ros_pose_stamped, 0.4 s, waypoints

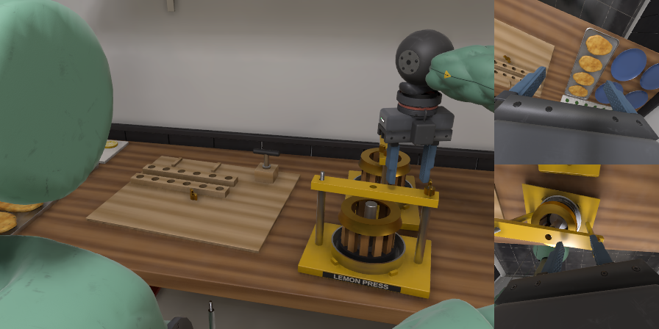R 624 -410 195, 0 0 -100, 19 -98 0, 49. L 697 376 316, 0 0 -100, 0 100 0, 110. Camera -158 -247 582, 89 14 -43, 15 -99 -2
right_pose: {position: {x: 0.6239, y: -0.4105, z: 0.1948}, orientation: {x: -0.995, y: -0.097, z: 0.002, w: 0.002}}
right_gripper: {position: 0.0491}
left_pose: {position: {x: 0.6974, y: 0.3760, z: 0.3162}, orientation: {x: 0.000, y: -1.000, z: 0.000, w: 0.001}}
left_gripper: {position: 0.1100}

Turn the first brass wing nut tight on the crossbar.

right_pose: {position: {x: 0.6079, y: -0.4352, z: 0.1943}, orientation: {x: -0.991, y: -0.134, z: 0.002, w: -0.001}}
right_gripper: {position: 0.0500}
left_pose: {position: {x: 0.6968, y: 0.3759, z: 0.3167}, orientation: {x: 0.000, y: -1.000, z: 0.000, w: 0.001}}
